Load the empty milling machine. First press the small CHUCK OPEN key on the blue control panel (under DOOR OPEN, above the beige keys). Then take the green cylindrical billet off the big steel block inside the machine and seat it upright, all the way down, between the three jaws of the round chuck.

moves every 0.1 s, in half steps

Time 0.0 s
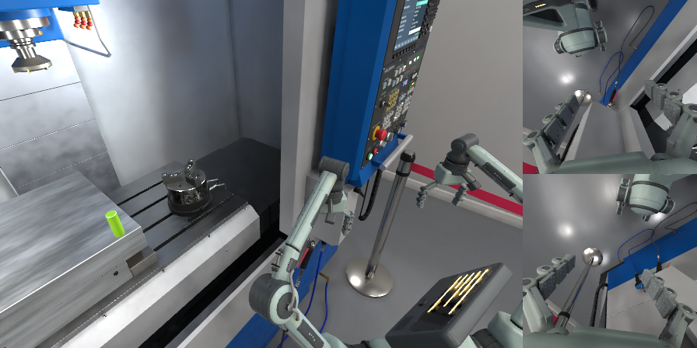C535 R647667436500600500400500494116e684640367 L541663401500600500400500493116e500642338

hold
R500496500 L500496500
R500484500e500484500 L500484500e500484500
R500470500e502466499 L500470500e500468500
R500456500e500458500 L500456500e500458500
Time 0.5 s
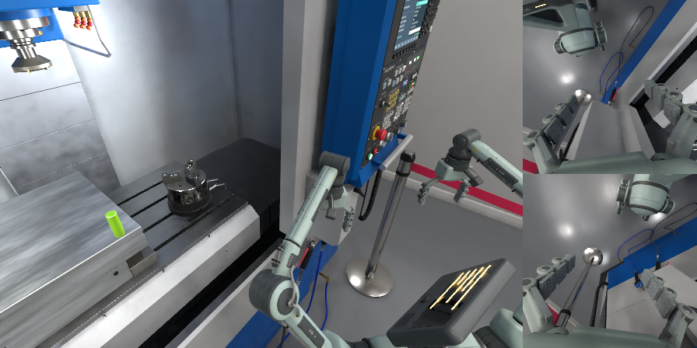C535 R647662436500600500400500494116e684636367 L541658401500600500400500493116e500638338

R500448500e496458502 L500448500e505456502
R500450500e496458502 L500450500e505456502
R500458500e500460500 L500458500e500460500
R500460500e500460500 L500460500e500460500
R500462500e502460499 L500462500e500460500
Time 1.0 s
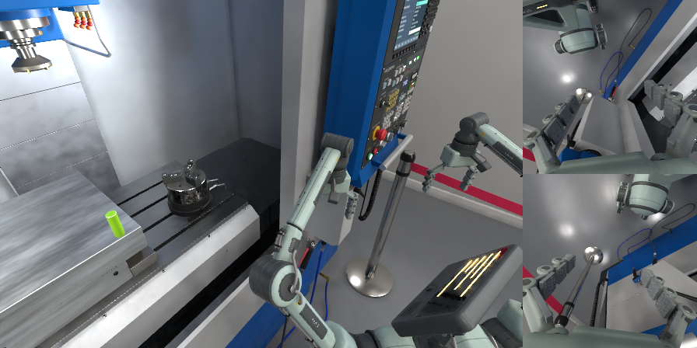C535 R647649436500600500400500494116e684625368 L541645401500600500400500493116e501626338

R500460500e500460500 L500462500e500460500
R500460500e500460500 L500462500e500460500
R500464500e502460499 L500464500e497460499
R500472500e506460498 L500472500e495462498
R500486500e506474498 L500484500e495476498
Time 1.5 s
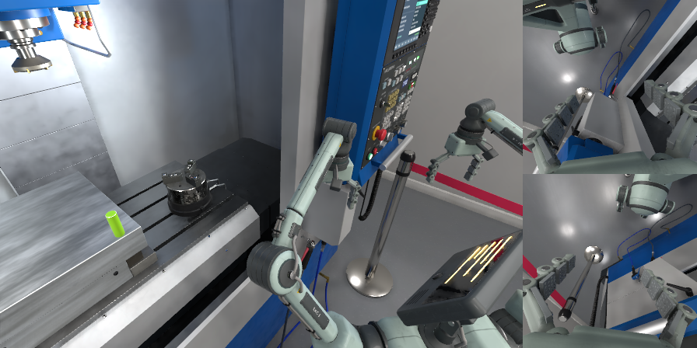C535 R647640436500600500400500494116e684614368 L541636401500600500400500493116e501616338

hold
L500500500
hold
hold
R493486505506498508460e511506504
R483470512513498516460e524514509
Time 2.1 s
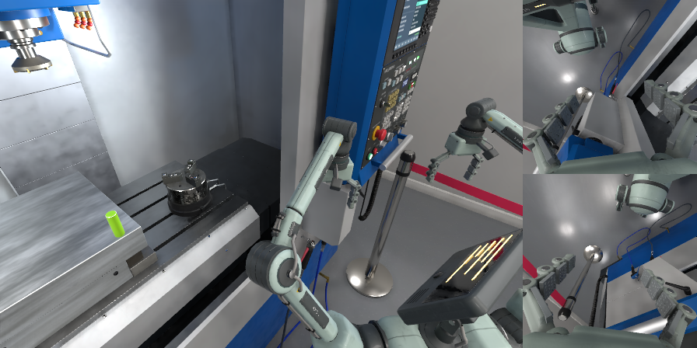C535 R646639436498600502400498493116e685613368 L541636401500600500400500493116e500615338

R477454517521496524460e533520512
R469442520527496532500e540524511
R463426525534496542500e545530513
R457410527540494546460e547534517
R453402527543496549460e543536518
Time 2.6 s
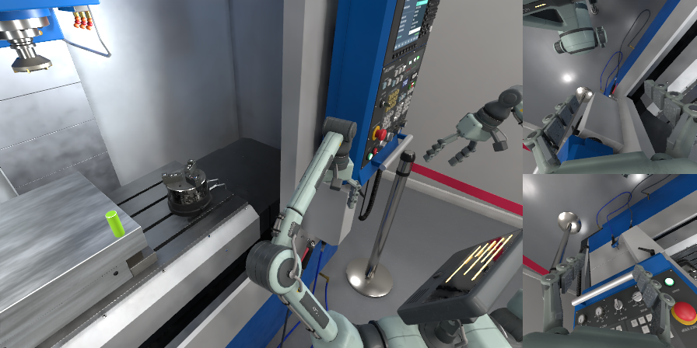C535 R637621442466590528406469484083e696620372 L541636401500600500400500493116e500615338

R452396525543496549460e538538523
R456392524543496549460e531532517
R457390521543498549460
R456390519542498547461
R458390518540498546500
